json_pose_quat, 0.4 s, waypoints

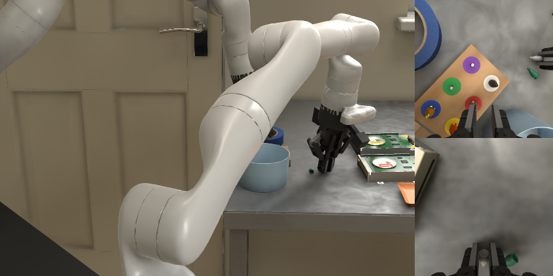R 738 -48 27, 2 17 -98, -99 12 0, 10. L 668 85 88, 19 -21 -96, 1 -98 22, 17. Camera -395 -948 633, 61 71 -36, 75 -66 -1
{"right": {"position": [0.738, -0.048, 0.027], "rotation": [0.066, -0.662, 0.744, 0.059], "gripper": 0.010}, "left": {"position": [0.668, 0.085, 0.088], "rotation": [0.108, 0.989, 0.016, 0.095], "gripper": 0.017}}

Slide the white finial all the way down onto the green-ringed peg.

{"right": {"position": [0.733, -0.045, 0.069], "rotation": [0.122, -0.666, 0.725, 0.121], "gripper": 0.007}, "left": {"position": [0.681, 0.083, 0.110], "rotation": [0.297, 0.949, 0.035, 0.096]}}
